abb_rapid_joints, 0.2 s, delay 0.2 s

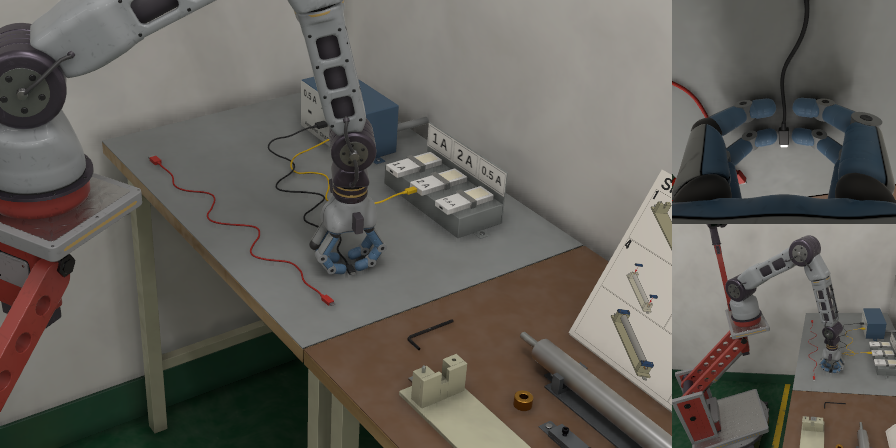R joints 47 57 109 9 14 -16, 566 -363 -3, 3 3 -100, 76 -65 0, 16, tips 18 -15 130, 18 17 130, -18 16 130, -18 -16 130. Torso joints 527. Base. Camera -879 -1163 1096, 74 42 -52, 51 -86 2
MoveAbsJ [46.9,57.1,109.1,9.4,14.2,-15.8], vmax, fine, tool0;
g_MoveTo 15.9;
Set_thumb [18.4,-15.2,130.4];
Set_index [18.4,16.7,130.2];
Set_middle [-18.4,16.0,129.9];
Set_ring [-18.4,-15.8,129.8];
Set_torso [526.6];
Set_base [0.0,0.0,0.0];

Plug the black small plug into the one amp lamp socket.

MoveAbsJ [47.1,57.2,109.1,9.9,14.2,-16.6], vmax, fine, tool0;
g_MoveTo 2.6;
Set_thumb [18.4,-9.0,130.5];
Set_index [18.4,8.5,130.2];
Set_middle [-18.4,9.6,130.0];
Set_ring [-18.4,-9.7,129.9];
